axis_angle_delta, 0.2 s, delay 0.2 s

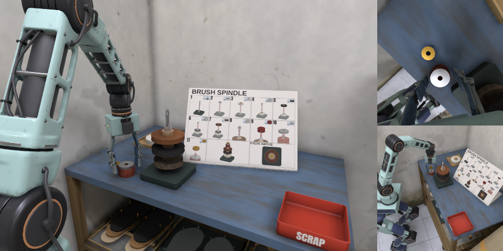R 367 319 37, 0 0 -100, 100 -7 0, 73. Base. Camera 22 -424 443, 61 72 -31, 76 -65 0

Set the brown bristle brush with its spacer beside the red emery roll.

position: 0.4 -0.8 6.7; rotation: 0.01 -0.01 -1.00 8.6
base: 0.0 0.0 0.0
